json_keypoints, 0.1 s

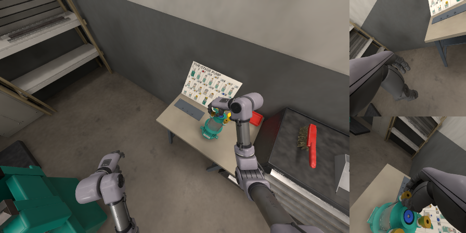R 538 -285 1052, 0 0 -100, 78 62 0, 16, tips 14 32 124, 22 63 125, 5 63 124, -12 42 56, -28 40 52. L 346 262 984, -1 6 -100, -100 2 2, 60, tips 15 -10 125, 24 -84 126, 5 -84 125, -14 -85 122, -36 -84 109. Base. Camera 225 -9 1643, 48 -7 -87, -14 -99 0
{"right": {"points": [539.0, -284.8, 1171.9, 524.2, -295.8, 1051.9, 552.8, -273.2, 1051.9], "thumb": [14.4, 31.7, 123.6], "index": [21.9, 62.8, 124.5], "middle": [5.0, 63.2, 124.4], "ring": [-11.7, 42.4, 56.0], "little": [-27.6, 39.6, 51.5]}, "left": {"points": [347.2, 255.5, 1103.8, 305.8, 263.0, 984.6, 385.3, 261.5, 983.4], "thumb": [15.2, -9.7, 124.7], "index": [23.9, -84.2, 125.8], "middle": [5.0, -84.2, 125.1], "ring": [-14.2, -84.8, 121.6], "little": [-35.9, -84.3, 109.4]}, "base": [0.0, 0.0, 0.000]}

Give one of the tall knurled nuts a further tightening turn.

{"right": {"points": [540.9, -283.4, 1172.3, 530.7, -287.6, 1052.4, 550.7, -280.8, 1052.3], "thumb": [20.3, 68.6, 105.7], "index": [20.9, 46.5, 118.4], "middle": [5.0, 46.6, 116.9], "ring": [-11.5, 41.8, 56.5], "little": [-27.5, 40.0, 51.1]}, "left": {"points": [347.9, 255.4, 1104.0, 306.5, 263.0, 984.7, 386.2, 261.4, 983.6], "thumb": [15.3, -9.4, 124.7], "index": [23.6, -84.4, 125.8], "ring": [-14.4, -84.6, 121.6], "little": [-35.5, -84.4, 109.4]}, "base": [0.0, -0.1, 0.000]}
